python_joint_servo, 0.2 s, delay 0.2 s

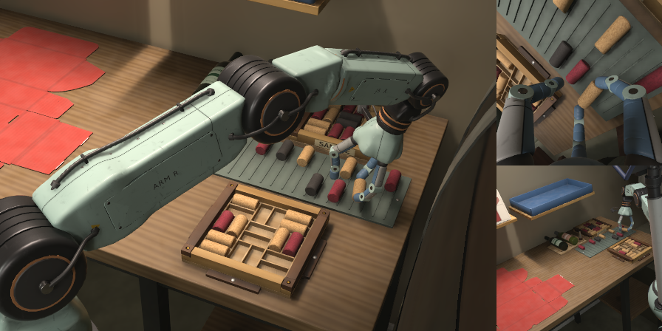R joints 41 64 41 18 85 43, 509 -369 60, -3 33 -94, 3 -94 -34, 56, tips 0 -35 146, 31 18 147, -32 18 147. Torso joints 292. Base. Camera -543 -395 915, 76 17 -62, 24 -97 3
arm.servo_j([0.707, 1.115, 0.710, 0.314, 1.483, 0.754])
arm.gripper.move(0.056)
arm.move_thumb(0.000, -0.035, 0.146)
arm.move_index(0.031, 0.018, 0.147)
arm.move_middle(-0.032, 0.018, 0.147)
torso.move(0.292)
base.move(0.000, 0.000, 0.000)

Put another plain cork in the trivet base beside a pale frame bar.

arm.servo_j([0.684, 0.963, 0.992, 0.198, 1.428, 0.475])
arm.gripper.move(0.053)
arm.move_index(0.030, 0.018, 0.147)
arm.move_middle(-0.029, 0.018, 0.147)
